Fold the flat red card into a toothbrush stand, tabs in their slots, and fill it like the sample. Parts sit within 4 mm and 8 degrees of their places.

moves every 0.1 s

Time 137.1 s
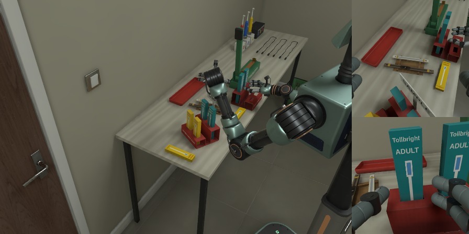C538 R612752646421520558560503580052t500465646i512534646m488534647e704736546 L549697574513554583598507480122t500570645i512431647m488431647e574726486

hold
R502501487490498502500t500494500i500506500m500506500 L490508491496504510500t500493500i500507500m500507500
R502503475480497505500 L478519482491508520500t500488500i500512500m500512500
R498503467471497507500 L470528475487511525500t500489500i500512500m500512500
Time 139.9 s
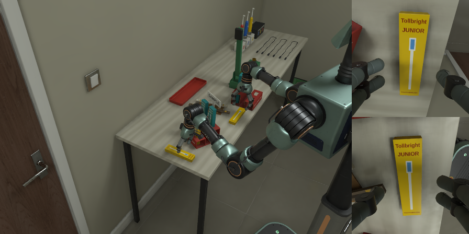C538 R598768619489598483584500446064t500459646i512540646m488540647e655712567 L511768533482598511448500415063t500541646i512460646m488460646e569733466

L501499500
L501499500
hold
hold
R502508499t500505500i500495500m500495500 L500507499t500495500i500505500m500505500
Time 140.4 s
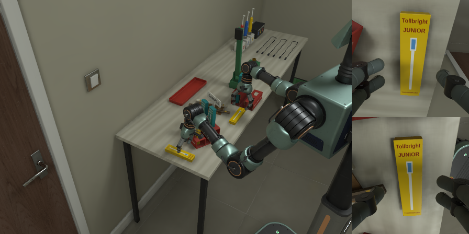C538 R598768620489598483584500446064t500459646i512540646m488539647e655712567 L511768533482598511448500415063t500541646i512461646m488460646e569733466

R502517499499501500500 L500516499500499500500
R501520499t500505500i500495500m500495500 L500519499t500495500
R500517499t500505500i500495500m500495500 L500517499t500495500i500505500m500505500
R501515499t500505500i500495500m500495500 L500515499t500495500i500505500m500505500
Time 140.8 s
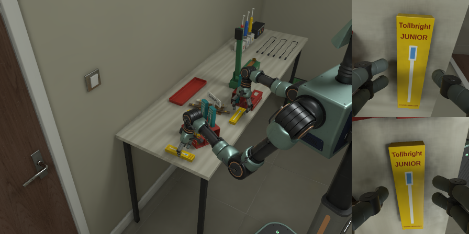C538 R599777620489598482584500445052t500465646i512534646m488534647e655711567 L511776533482598511449500414052t500535646i512466646m488466646e570733466

R501513499t500505500i500495500m500495500 L501513499t500495500i500505500
R501510499t500505500i500495500m500495500 L501509500t500495500i500505500m500505500
R501506499t500505500i500495500m500495500 L501506500t500495500i500505500m500505500
R501502499t500506500i500495500m500495500 Lt500495500i500505500
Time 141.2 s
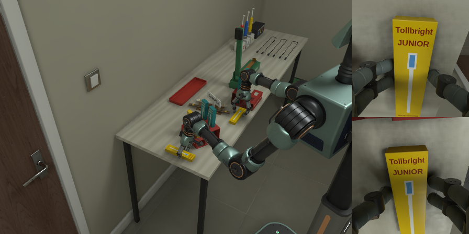C538 R599781620489598482584500445040t500471646i512528646m488528647e654711568 L511780533482598511449500414040t500529646i512472646m488472646e571734465

Rt500506500i500495500m500495500 L501500499t500495500i500505500m500504500
Rt500501500i500495500m500495500 Lt500499500i500505500m500504500
Rt500503499i500498500m500498500 Lt500499499i500501500m500500501
Rt500508498i500496499m500495499 Lt500494498i500503499m500503499
Rt500513496i500494498m500493498 Lt500489497i500505498m500505498
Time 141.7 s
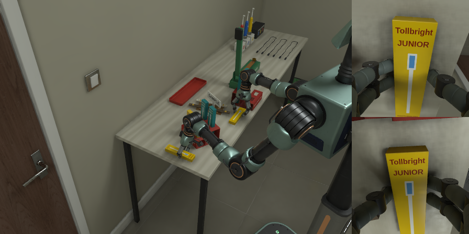C538 R599781620489598482584500445037t500472646i512526647m488526647e654710568 L511780533482598511449500414038t500528645i512473647m488473647e571734465

Ri500493498 Lt500487497i500508498m500508498
Rt500512496i500491497m500491497 Lt500489497
Ri500491498m500490497 Li500509498m500508498
Rt500511497
R502498499
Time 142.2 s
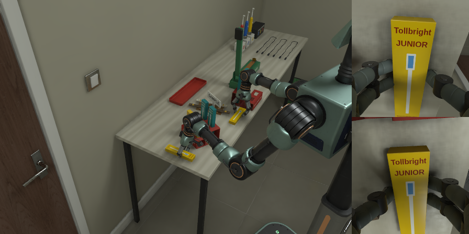C538 R599781620489598482584500445035t500474645i512526646m488526647e654711568 L511780533482598511449500414035t500525645i512474646m488473646e571734465

hold
hold
hold
R502484498 L501487499
R501470498500499501500 L501476499
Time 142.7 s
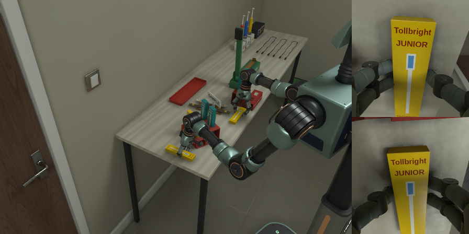C538 R599779620489598482584500445035t500474645i512526646m488526647e655712567 L511779533482598511449500414035t500525645i512474646m488474646e571734465

R500465494500497505500 L501471499
R500467489501494510500 L500473499
R502470489505489516500 L500482500
R505473492510486521500
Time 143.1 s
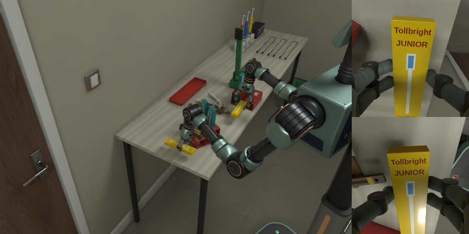C538 R598765617477596484587514453035t500474645i512526646m488526647e660719563 L511769533482598511449500414035t500525645i512474646m488474646e569732466

R510476499515484522500
R515477506521483522500 L501498499
R519478512526484520500
R521480516528485518500
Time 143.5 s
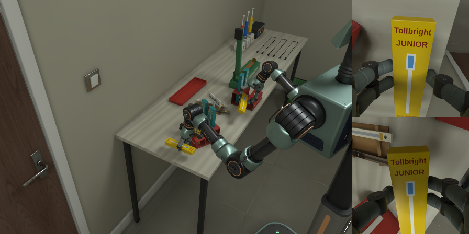C538 R603755619450586503585550485035t500474645i512526646m488526647e678730557 L511769533482598511449500414035t500525645i512474646m488474646e569732466

R523480518530486515500
R524480519532486513500
R524480518532486510500
R525480519533485509500
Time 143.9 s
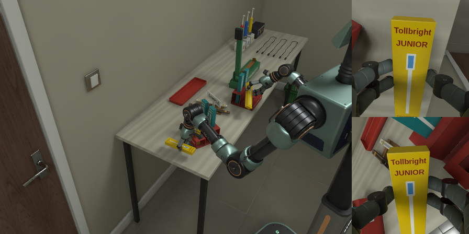C538 R612746628432568526573562529035t500474645i512526646m488526647e701732555 L511769533482598511449500414035t500525645i512474646m488474646e569732466

R523479521533485508500
R522478525534486507500
R520479528534489506500
R519481529533491505500
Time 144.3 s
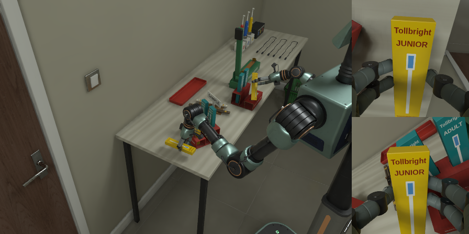C538 R622737639419544538557544569035t500474645i512526646m488526647e720726557 L511768533482598511449500414035t500525645i512474646m488474646e569732466

R519487529532494503500
R520494529531498501500
R519504526526501498500
R518513521521503496500
